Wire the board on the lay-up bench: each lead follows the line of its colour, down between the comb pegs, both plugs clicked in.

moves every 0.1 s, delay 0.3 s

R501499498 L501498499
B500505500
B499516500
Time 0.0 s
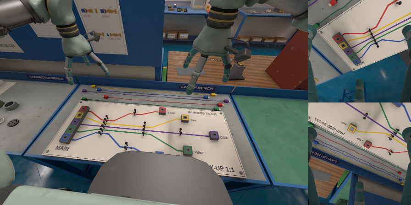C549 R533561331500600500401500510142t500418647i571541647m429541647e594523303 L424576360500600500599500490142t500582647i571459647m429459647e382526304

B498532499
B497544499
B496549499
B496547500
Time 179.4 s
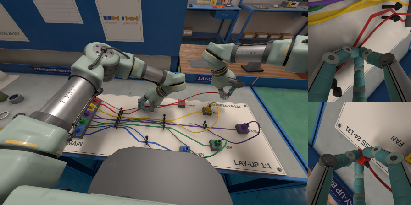C549 R584605354556583494418556508010t500493645i513507646m485507646e595534306 L477622352433574508428438471000t500505647i506496646m495496648e455548331

hold
hold
hold
hold
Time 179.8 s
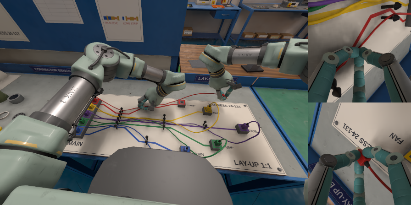C549 R583606355556583494418556508010t500493645i513507646m485507646e594535307 L477622351433574507428437471000t500505647i506496646m495496648e455548331

R498497499 L498499500
L497499500
hold
hold
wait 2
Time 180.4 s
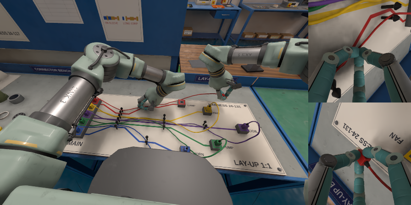C549 R583606355556583494418556508010t500493645i513507646m485507646e594534307 L477622352433574507428437471000t500505647i506496646m495496648e455548331

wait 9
R494498499497495503500 L498487499499502500500
R488497500494489507500 L497474499497505500500
R481495501490482512500 L492460499496509500500
R477494501488477515500 L485455498494513500500
R474494501486474517500i479495488 L468461496493517500500
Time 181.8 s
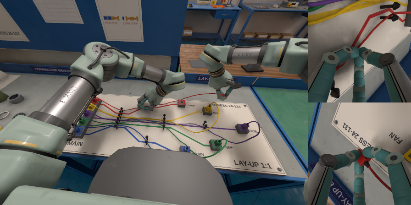C549 R582606355554584494416554503010t500493645i513507646m485507646e594534307 L477619352433574508427437473000t500505647i506496646m495496648e454546331

R473494501485473517500 L451472495491520501500t500487492i485509490m517511488
R472494502485473518500 L435484494490523501500t500493496i492505495m510507494
R472494502485473518500 L426492494489525501500t500497498i497502498m505504497
R472495502485472518500 L423497493489525501500i496502498
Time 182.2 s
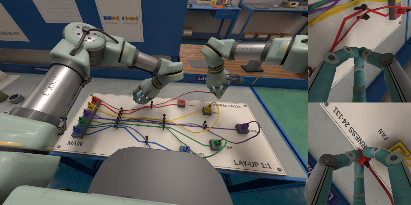C549 R574605356539592494411536472010t500493645i513507646m485507646e594534306 L469607351435575514424435491000t500505647i506496647m495496648e444534330

R473495502485472518500 L427502493489523501500t500496497
R473495502485472518500 L443514495492518501500m506503496
R472495502485473518500 L461526498495511501500
R470496501485473518500 L479536500
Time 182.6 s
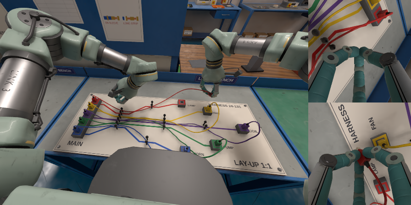C549 R565603356523596487420511441010t500493645i513507646m485507646e593534308 L445605350439576523426435520000t500507647i507496647m494495648e419528326

R468498500485473518500 L490539500t500494498m506504497
R465499498485472518500 L497534500t500490496i490506494m512507493
R463499497485472517500 L499526499500500500500t500485492i484509489m518511488
R460498496486472517500 L499515499t500484491i483510488m519512487
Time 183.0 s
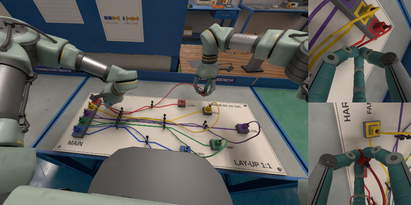C549 R555602357509596475442485420010t500493645i513507646m485507646e586535312 L435616350441577525429436530000t500506647i507496647m494495648e411534325

R460500497486474517500 L499503499
R464509503489480513500 L501482501m518512487
R470518509493487509500 L503461502
R480522509497493504500 L505445503
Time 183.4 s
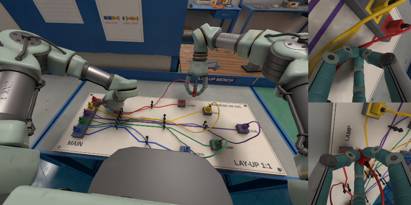C549 R542602356501592460474462411010t500493645i513507646m485507646e573538316 L434622350441577525429436530000t500505647i506497646m495496647e411539326

R490520505499497502500 L505442503i483510489
R498513500 L503457501
Rt500510494i483491490m517492491 L502476500
hold
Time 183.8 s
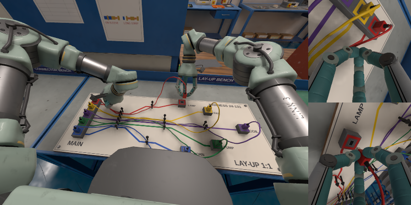C549 R534608359499589454488454412010t500493645i513507646m485507646e560545320 L436609351441577525429436530000t500505647i506496646m495495647e411529323

R501499498 Lt500488494i486508492m515510490
Rt500509495 Lt500496497i495503497m506505496
Lt500496498i496502498m505504497
hold
